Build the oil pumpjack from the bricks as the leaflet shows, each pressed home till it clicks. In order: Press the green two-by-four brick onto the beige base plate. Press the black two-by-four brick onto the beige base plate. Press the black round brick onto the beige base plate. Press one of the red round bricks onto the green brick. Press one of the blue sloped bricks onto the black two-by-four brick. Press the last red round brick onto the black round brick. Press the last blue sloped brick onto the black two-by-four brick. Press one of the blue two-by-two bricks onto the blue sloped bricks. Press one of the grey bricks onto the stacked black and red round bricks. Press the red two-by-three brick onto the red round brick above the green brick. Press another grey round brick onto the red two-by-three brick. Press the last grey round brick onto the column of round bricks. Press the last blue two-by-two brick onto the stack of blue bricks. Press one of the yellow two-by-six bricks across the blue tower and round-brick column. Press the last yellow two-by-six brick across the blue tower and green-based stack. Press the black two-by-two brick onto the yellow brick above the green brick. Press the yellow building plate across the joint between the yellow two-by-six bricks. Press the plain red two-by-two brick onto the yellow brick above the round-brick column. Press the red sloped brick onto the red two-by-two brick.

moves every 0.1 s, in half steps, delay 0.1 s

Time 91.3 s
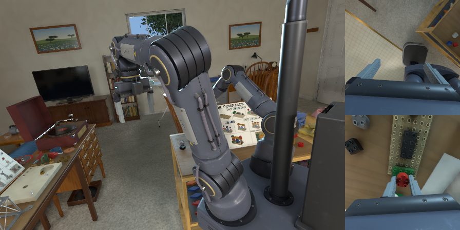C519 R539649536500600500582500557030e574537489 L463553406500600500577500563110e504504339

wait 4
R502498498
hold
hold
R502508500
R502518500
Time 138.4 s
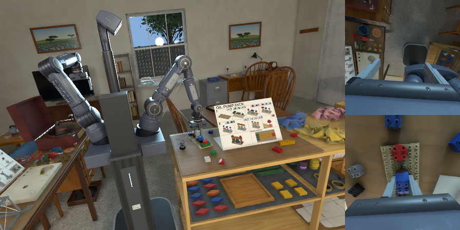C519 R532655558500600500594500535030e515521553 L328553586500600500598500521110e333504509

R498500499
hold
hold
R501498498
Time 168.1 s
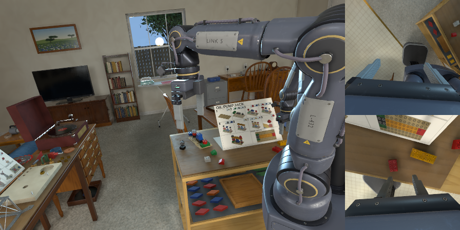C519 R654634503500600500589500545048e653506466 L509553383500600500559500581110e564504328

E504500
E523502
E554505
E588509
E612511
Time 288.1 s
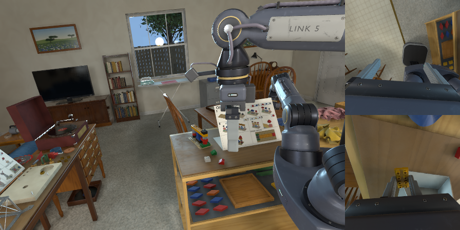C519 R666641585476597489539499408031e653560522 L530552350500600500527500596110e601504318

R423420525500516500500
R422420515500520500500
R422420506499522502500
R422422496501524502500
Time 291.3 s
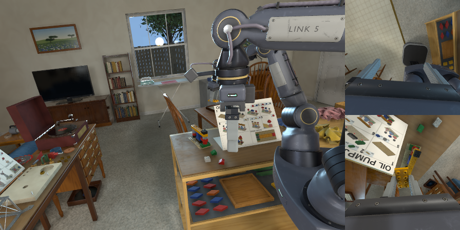C519 R556585544483597520423500437031e609506470 L530553349500600500527500596110e601504318

R431578505500526500500e359566469
R436586514500526500500e365584479
R449588522501522502500e383596490
R454592525501520502500e391610496
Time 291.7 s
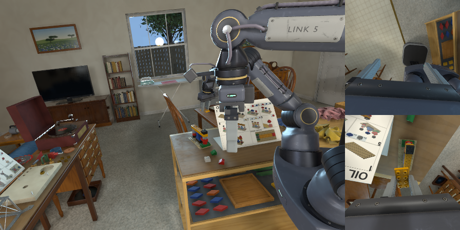C519 R542602546488597523412500452031e581519464 L530553349500600500527500596110e601504318

R462590527499518502500e406618502
R468588527500516500500e420624506
R480572522500510500500e447600507
R488554515499506502500e471570509
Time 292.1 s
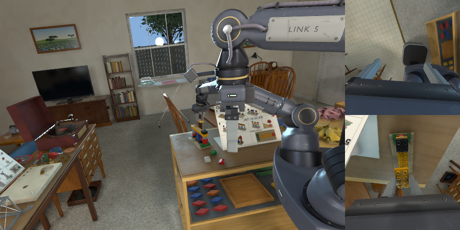C519 R534622551491597524407501463031e560544463 L530553349500600500527500596110e601504317

R496538509e485542509
R499524504
hold
hold
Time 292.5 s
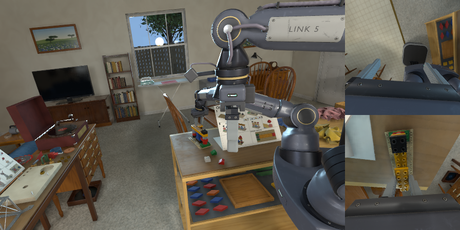C519 R532629553490597524406500465031e556554465 L530553349500600500527500596110e601504317

R501498498
hold
R500502500
R500516500
R501528502
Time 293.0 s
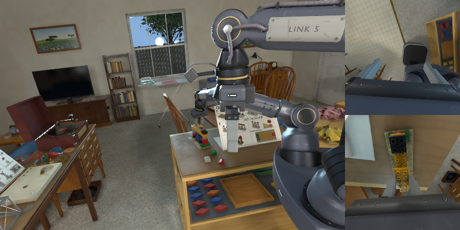C519 R532630553490597524406500465031e556555465 L530553349500600500527500596110e601504317

R502526501
R502516501
R502510499
R502508499
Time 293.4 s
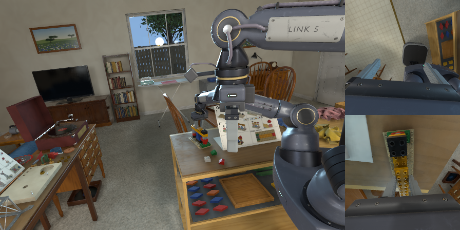C519 R532635554490597524406500465031e556557466 L530553349500600500527500596110e601504317

R502510499
R502514499
R502522499
R502530499
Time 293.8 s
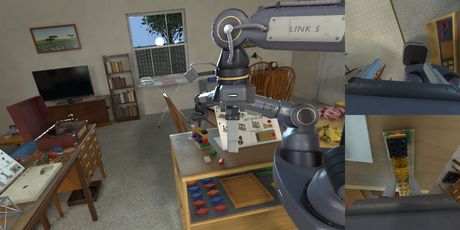C519 R532635553490596525406500465031e555558466 L530553349500600500527500596110e601504317

hold
R502530499
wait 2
R502514501
R502502501
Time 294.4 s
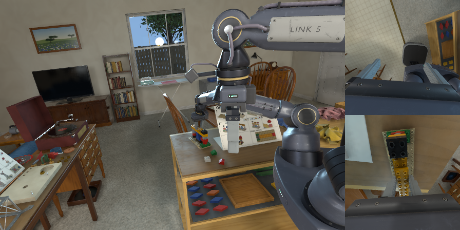C519 R532635553490596526406500465031e555558466 L530553349500600500527500596110e601504318

R502500499
hold
R504500499
R504500499500500500500
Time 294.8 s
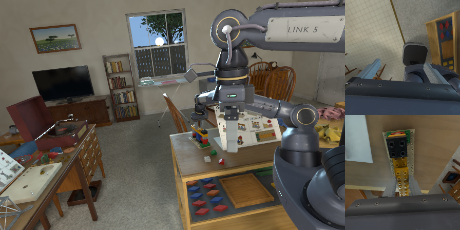C519 R532635553491596525406500465031e556557466 L530553349500600500527500596110e601504318

R504500501
R501500502
hold
R498500499
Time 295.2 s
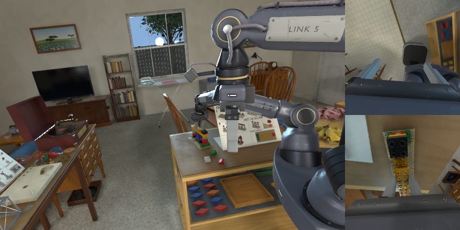C519 R532635554491596525406500465031e556557466 L530553349500600500527500596110e601504317

R499500498
R499500496
R502500494
R503500495
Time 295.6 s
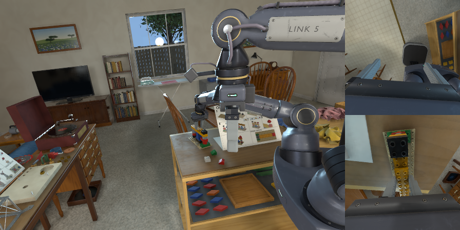C519 R532636554491596525406500465031e556557466 L530553349500600500527500596110e601504317

R505500497
R506500502
R505500503
R503500505
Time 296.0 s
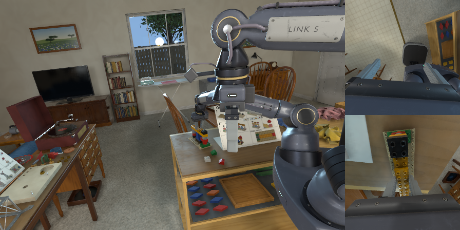C519 R532636553490596525406500465031e556557466 L530553349500600500527500596110e601504317

R501502502
R500502500
R501506498
R501510498e494514498
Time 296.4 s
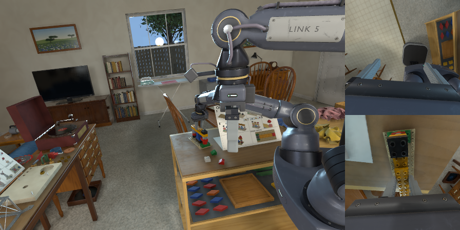C519 R532636554491596525406500465031e556557466 L530553349500600500527500596110e601504317

R501518498
R502526501
R502526501
hold
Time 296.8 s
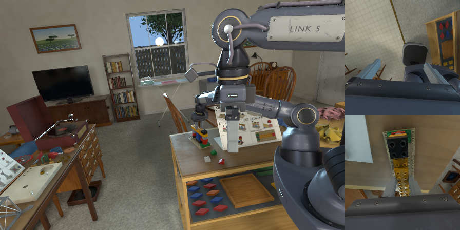C519 R532637554490596526406500465031e555559466 L530553349500600500527500596110e601504318

hold
R501510498498500499518
R501502498500500500500
R501500498
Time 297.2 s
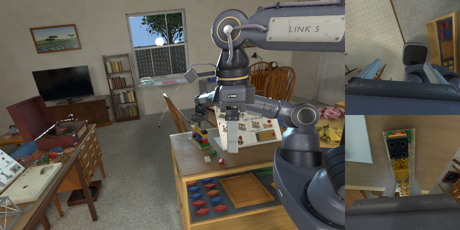C519 R532637554490596526406500465031e555559466 L530553349500600500527500596110e601504318

hold
hold
R502496501
hold
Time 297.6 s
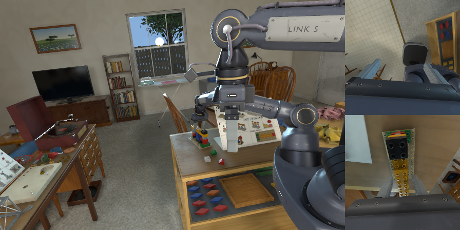C519 R532637553490596526406500465049e555558465 L530553349500600500527500596110e601504317

hold
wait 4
R504500499
hold
hold
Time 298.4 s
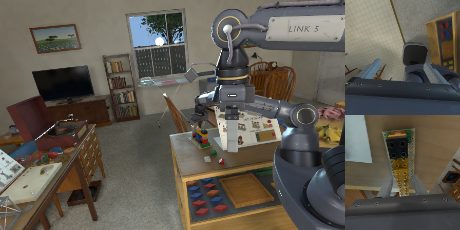C519 R532637554490596526406500465049e555558465 L530553349500600500527500596110e601504317

hold
R502484499
R501466498
R497438495e502484486
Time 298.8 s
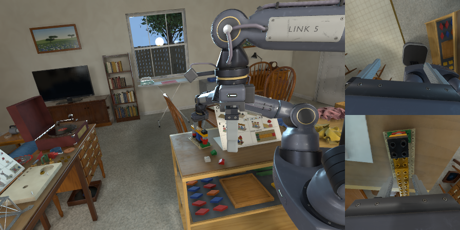C519 R532635553490596526406500465049e555557465 L530553349500600500527500596110e601504317

R494420484500498500500e496492474
R502424455498492499500e498478452
R519444428495484497500e504460437
R546464419493480496500
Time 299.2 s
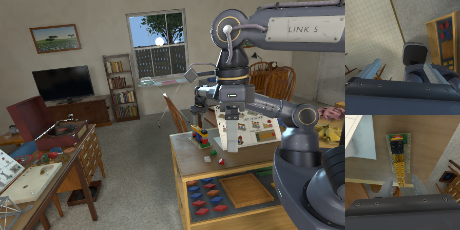C519 R532620547489596524408500461049e555553459 L530553349500600500527500596110e601504317

R572482422493476496500
R588494432493474496500
R594500440491474494500e527452468
R596502449491474494500e526458480
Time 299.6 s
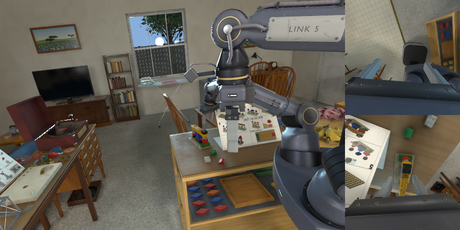C519 R547616532488598518416500445049e560541447 L530553349500600500527500596110e601504317

R600502452491472494500e530456489
R604504457492468492500e533454498
R605506461492468492500e533458507
R606506468492468490500e532462513
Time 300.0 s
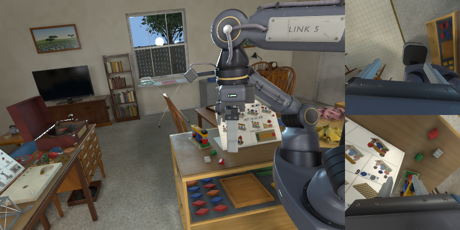C519 R568617522490599510430500429049e566531444 L530553349500600500527500596110e601504318

R605506470492468490500e530466518
R609508473492468490500
R605510478494468490500
R606510482494468490500
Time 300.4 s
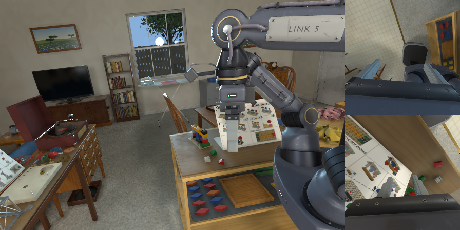C519 R590619516495600503449500414049e574523448 L530553349500600500527500596110e601504318

R605510486495468488500
R606512491497468489500
R607514493497466489500
R608516497497466489500
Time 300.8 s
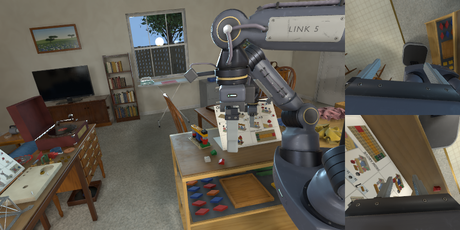C519 R612621513502600500471500404049e582517456 L530553349500600500527500596110e601504318

R607518501497468487500
R604520505499468487500
R607522510501468488500
R608524516501468490500
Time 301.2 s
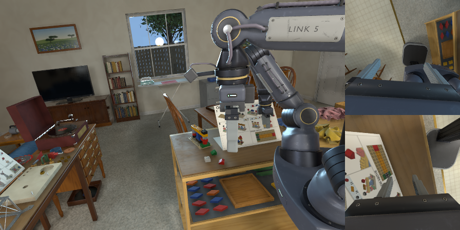C519 R634626514510599500495500400049e592513468 L530553349500600500527500596110e601504318

R605524519501470490500
R605528525501472488500
R603530531503472488500e565516569
R596532536503474490500e558526569
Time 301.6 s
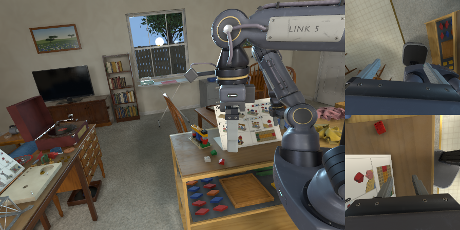C519 R656632518517598503517500401049e608512482 L530553349500600500527500596110e601504318

R593536539502474492500e559532567
R588540542502476492500
R589542548504478493500
R584546551503484495500
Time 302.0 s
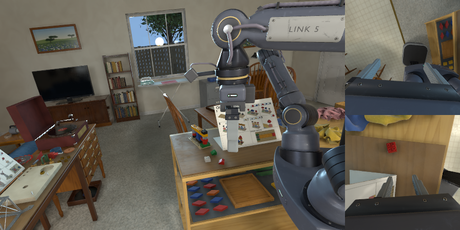C519 R675640527522597508535500406049e621519497 L530553349500600500527500596110e601504318

R571546552503488497500
R556544546
R542536538501498498500
R524526525
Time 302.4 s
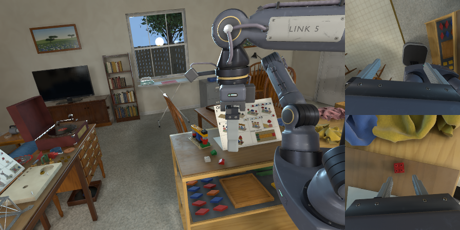C519 R689650538523597511542500409049e632530509 L530552350500600500527500596110e601504318

R513516514
R505506505
hold
hold
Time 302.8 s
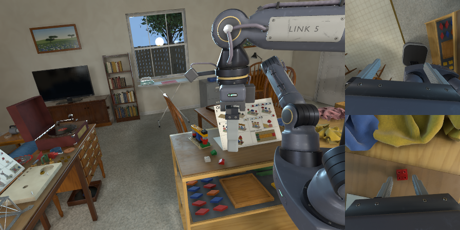C519 R692653541524597510542500409049e634535513 L530552350500600500527500596110e601504318

hold
hold
R501500498
hold
R501498498
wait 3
R504518501
R510536503
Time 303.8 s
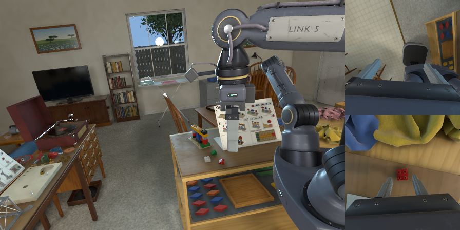C519 R692653541524597511542500409049e634535513 L530552350500600500527500596110e601504318

R510538503500502500500
R508526502502502501460
R504512501502500501460
R502504499500500500460
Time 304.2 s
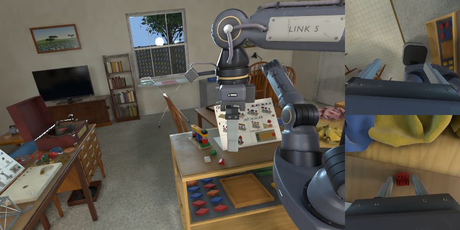C519 R694660542524597511541500409049e637540516 L530552350500600500527500596110e601504318

R501502498500500500460
R501500498500500500469
hold
hold
hold
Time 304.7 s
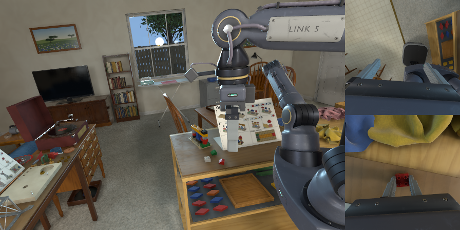C519 R694661542524597511541500409030e638541516 L530553350500600500527500596110e601504318

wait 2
R497486497
R491468494
R482440491
R472418489
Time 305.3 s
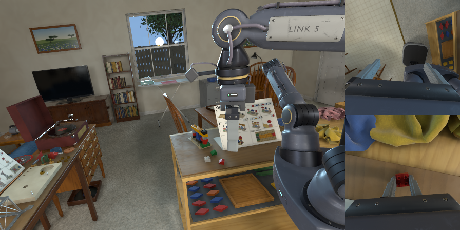C519 R692656541524597511541500409030e636539515 L530552350500600500527500596110e601504318

R460408487
R450404487
R445406490
R439404494
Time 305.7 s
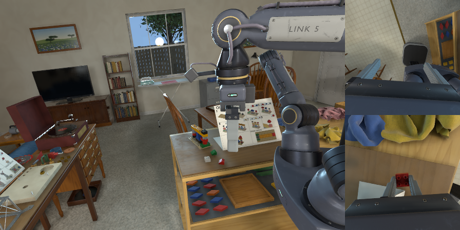C519 R683637539524597511541500409030e626525504 L530553350500600500527500596110e601504318

R438408500e451450427
R436410506e452458430
R434412514e455468434
R433414520500498500500e458476441
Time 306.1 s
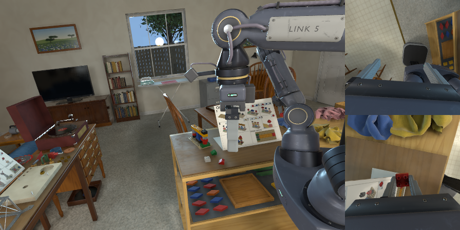C519 R670617539524597511541500409030e616514488 L530553349500600500527500596110e601504318

R427416524500492500500e458484448
R424420528500486500500e460490454
R425428532500480500500
R422432535500476500500
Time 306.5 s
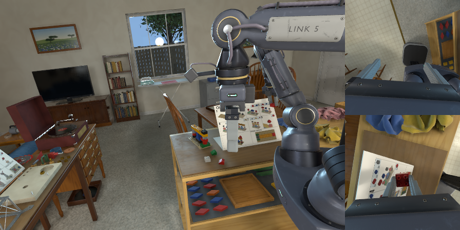C519 R654600544523597513547500412030e608510477 L530553350500600500527500596110e601504318

R420440539500474500500
R415448540500472500500
R413456541500470500500
R410462543500468500500
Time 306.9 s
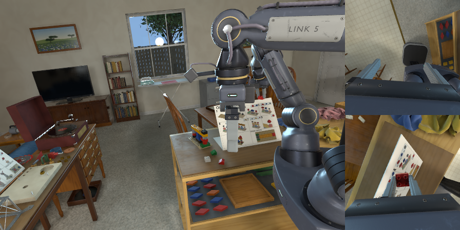C519 R637588553520597517564500423030e604509472 L530553350500600500527500596110e601504318

R409472540500468500500
R407478540499466502500
R407486538501466502500
R404494537502466501500
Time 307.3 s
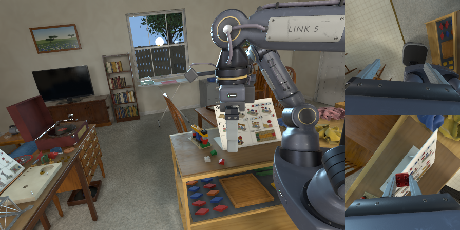C519 R617583562516597520580500440030e601510473 L530553350500600500527500596110e601504318

R403502532500466500500
R403508530500466500500e470526521
R404516528501464502500e468528520
R405522523501464502500
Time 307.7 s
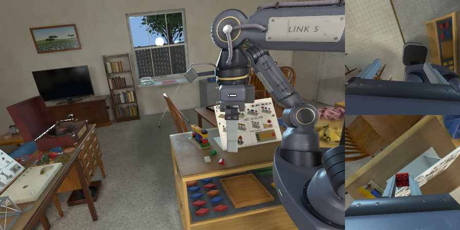C519 R596584569511597524593499462030e596515477 L530553350500600500527500596110e601504318

R404526520500466500500
R404532518500466500500
R405538514501466502500
R409540509501468502500
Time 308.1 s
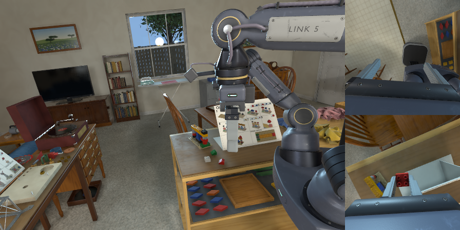C519 R575591573504597525599499487030e589522482 L530553350500600500527500596110e601504317

R407544507500468500500
R410548505500468500500
R411552501501470502500
R414554498501472502500
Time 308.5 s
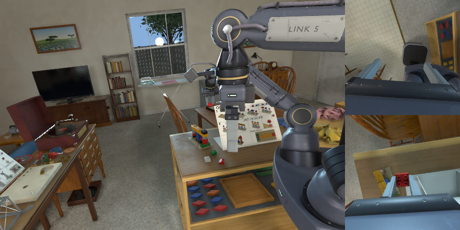C519 R555601575498597525599499510030e583530487 L530553350500600500527500596110e601504317

R412560496500472500500
R417560495500476500500e463562515
R423562492501480502500
R430562490501484502500
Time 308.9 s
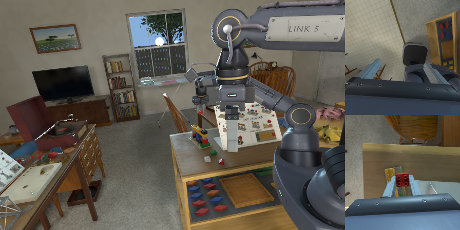C519 R536614574493597524596500529030e576542490 L530553350500600500527500596110e601504317

R449554491500490500500
R463546492
R479534494
R491520496
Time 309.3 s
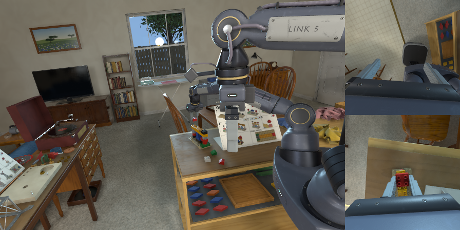C519 R526626573492597524594499535030e571553493 L530553350500600500527500596110e601504317

R497506497
hold
hold
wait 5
R504514499
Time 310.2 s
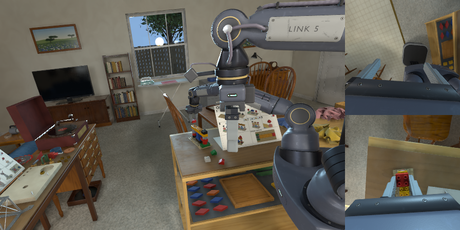C519 R525627572491597524594500535030e570555493 L530553350500600500527500596110e601504317

R504530499
R502528499
R502518499
R503510497
